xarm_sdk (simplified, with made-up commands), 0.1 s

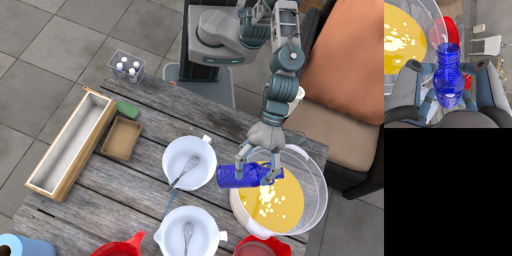R 735 65 1044, 71 -18 -68, 17 -90 41, 78, tips 0 -37 157, 40 0 157, 0 59 157, -57 0 157. Camera 988 -197 1909, -42 8 -91, 2 100 8
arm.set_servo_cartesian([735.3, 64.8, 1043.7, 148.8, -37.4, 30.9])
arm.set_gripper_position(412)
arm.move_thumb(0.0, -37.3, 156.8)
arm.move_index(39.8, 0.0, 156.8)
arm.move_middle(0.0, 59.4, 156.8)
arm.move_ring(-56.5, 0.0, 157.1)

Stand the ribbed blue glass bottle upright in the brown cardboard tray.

arm.set_servo_cartesian([725.7, 42.3, 1052.6, 158.1, -43.4, 21.9])
arm.set_gripper_position(330)
arm.move_thumb(0.0, -16.4, 148.9)
arm.move_index(4.8, -11.0, 140.8)
arm.move_middle(7.0, 30.4, 150.8)
arm.move_ring(-24.6, -11.0, 149.1)
